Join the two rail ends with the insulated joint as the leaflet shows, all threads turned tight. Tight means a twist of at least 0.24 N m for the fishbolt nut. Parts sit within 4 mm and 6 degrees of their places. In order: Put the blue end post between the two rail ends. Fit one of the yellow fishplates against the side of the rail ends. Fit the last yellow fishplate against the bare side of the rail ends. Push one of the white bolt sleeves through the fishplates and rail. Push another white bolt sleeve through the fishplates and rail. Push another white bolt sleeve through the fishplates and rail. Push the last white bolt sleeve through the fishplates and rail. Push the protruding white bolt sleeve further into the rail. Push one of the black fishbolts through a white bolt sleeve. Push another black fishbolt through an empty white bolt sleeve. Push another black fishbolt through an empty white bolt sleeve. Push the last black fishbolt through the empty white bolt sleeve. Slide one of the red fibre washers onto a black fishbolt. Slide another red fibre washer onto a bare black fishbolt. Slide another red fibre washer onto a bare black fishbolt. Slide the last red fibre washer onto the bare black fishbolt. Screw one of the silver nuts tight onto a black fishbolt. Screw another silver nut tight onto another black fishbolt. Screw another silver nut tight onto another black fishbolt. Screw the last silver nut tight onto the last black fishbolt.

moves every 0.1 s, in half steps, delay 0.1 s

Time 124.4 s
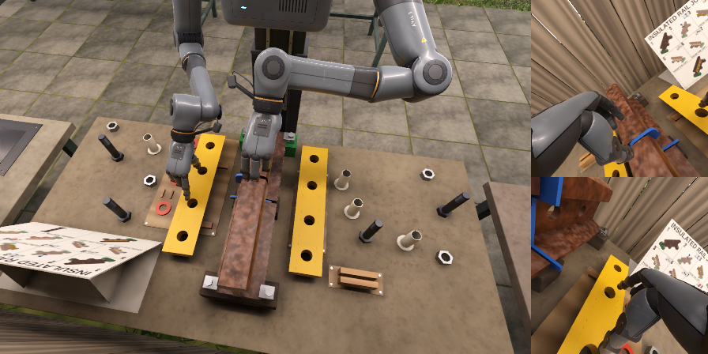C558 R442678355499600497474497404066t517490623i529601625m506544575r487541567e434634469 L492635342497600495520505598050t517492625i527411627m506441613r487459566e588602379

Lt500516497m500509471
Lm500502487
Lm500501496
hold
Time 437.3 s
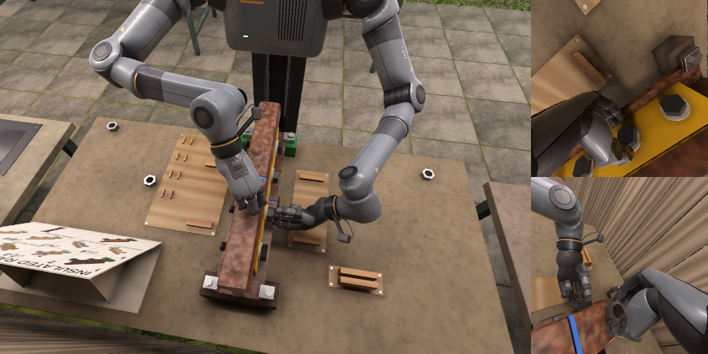C558 R490643323500600500546500411031t517521623i526569625m506569624r487540566e406607398 L506670324401500516500400499048t517485623i526421625m506422624r487460567e596635397

R500490500r500500497 L489500501
R500480500t503532489i499484495m500484494r500500497
R500468500r500500497
R498460500r500500497
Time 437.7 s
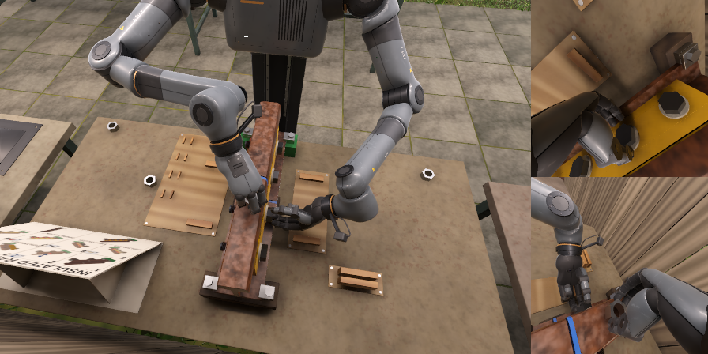C558 R491639323500600500546500411030t516523623i526569624m506569624r487540562e406606398 L505671324401500516499400499047t517485623i526421625m506422624r487460567e596635397

R498462500 L496498501
R500472502t504531489r500500497 Lm500499501
R500486502
hold
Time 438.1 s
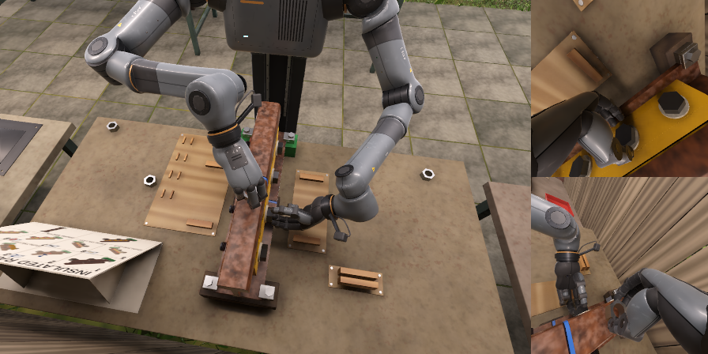C558 R491634323500600500546500411030t516523623i526569624m506569624r487540559e406604397 L505670324401501516499400499047t517485623i526421625m506422624r487460567e596635397

Rr500501499
Lm500499500
Lt500497500i500503500m500503500
R494498500502504492500i499483495r500501499e490496508 Lt500495500i500505500m500505500
R485494502506508485500 L494500500
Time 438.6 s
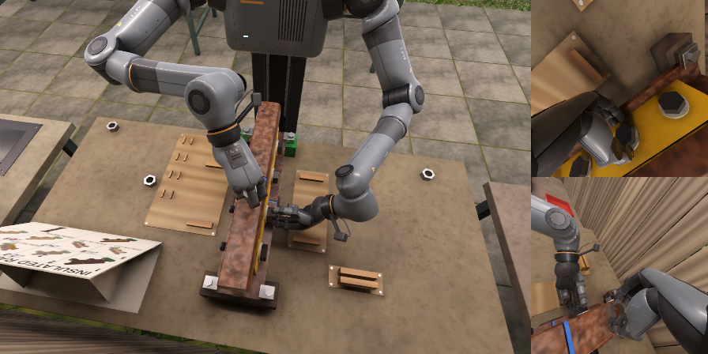C558 R491633323501600500546500411030t516523623i526569624m506569624r487541558e406603397 L505670324401501516499400499046t517484623i526422625m506422625r487460567e596635397

R470488505511514472500 L489500501t500496500i500505500m500505500
R459486508514520460500 L489500503t500497500i500505500m500505500
R450490508517526451500 Lt500497500i500505500m500505500
R448494509520528445500 L496500501t500501500i499505500m500505500
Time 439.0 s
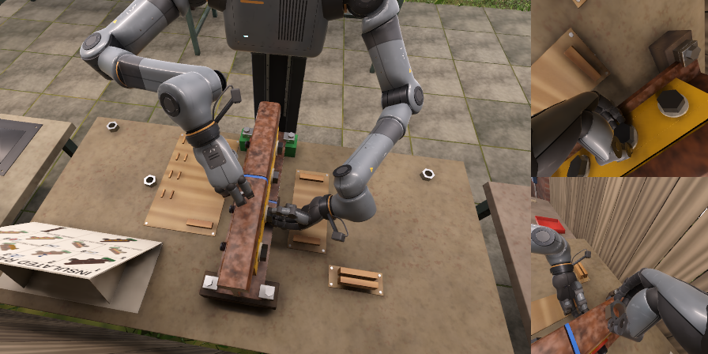C558 R485631325524597507534498406030t516523623i526569624m506569624r487542557e400605403 L504670324401500516500400499034t517480623i526428625m506430624r487460567e595635397

R446504511523530442500 Lt500496499i500503499m500502499
R446516511523530442500 Lt501483496i499508498m500507497r500500498
R445534513522530439500 Lt502470492i499512496m500511495r500500497
R445550513522532439500 Lt503468490i499515496m500514495
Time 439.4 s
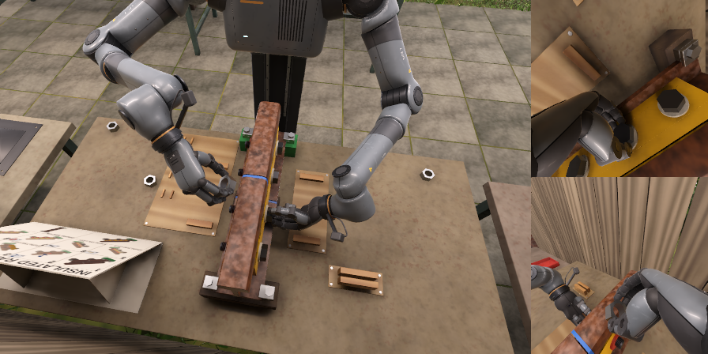C558 R475632327565575511513504401030t516523623i526569624m506569624r487542557e392612419 L504671324401500516500400499031t517479623i526431624m506432624r487460566e595635397

R447568513521532441500 Lt503468490i499516495m500515494r500500497
R449584512521530443500 Li499516496r500500497
R453598513520528445500
R456604511520526447500t505531490r500501500 Lt504469490r500500497
